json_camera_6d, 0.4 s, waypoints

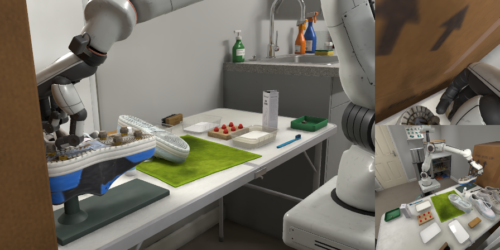R -264 47 716, 0 97 24, -98 -4 19, 8, tips 24 45 154, 25 89 157, 9 61 105, -14 57 94, -30 55 84. Base. Camera 1072, -3 -97 -24
{"arm": {"position": [-0.264, 0.047, 0.716], "rotation": [-0.194, 0.241, -0.951, -0.981, -0.044, 0.190], "gripper": 0.008, "thumb": [0.024, 0.045, 0.154], "index": [0.025, 0.089, 0.157], "middle": [0.009, 0.061, 0.105], "ring": [-0.014, 0.057, 0.094], "little": [-0.030, 0.055, 0.084]}, "base": [0.000, 0.000, 0.000]}

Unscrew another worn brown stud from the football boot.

{"arm": {"position": [-0.264, 0.048, 0.717], "rotation": [-0.437, 0.235, -0.868, -0.900, -0.120, 0.420], "gripper": 0.008, "thumb": [0.024, 0.046, 0.154], "index": [0.025, 0.088, 0.157], "middle": [0.009, 0.062, 0.105], "ring": [-0.014, 0.057, 0.094], "little": [-0.030, 0.056, 0.084]}, "base": [0.000, 0.000, 0.000]}
